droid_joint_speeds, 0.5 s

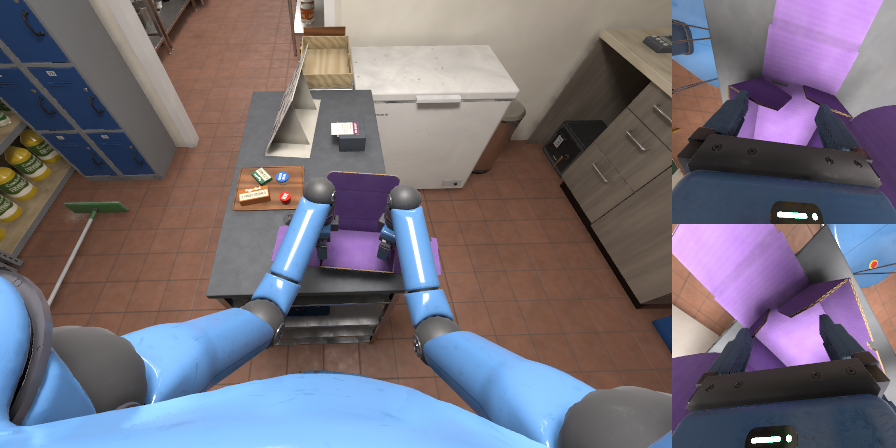R joints -13 19 87 0 -104 -52, 539 -113 84, 3 0 -100, -91 42 -3, 94. L joints -16 19 88 0 -108 -70, 521 89 92, -1 0 -100, 100 8 -2, 94. Torso joints 804. Base. Camera 95 7 837, 55 6 -83, 10 -99 0

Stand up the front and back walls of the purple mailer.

[0.00, 0.00, 0.03, 0.00, -0.04, 0.00, 0.00, 0.00, 0.00, -0.04, 0.01, 0.02, 0.00, 0.18, 0.000, 0.000, 0.000, 0.000]
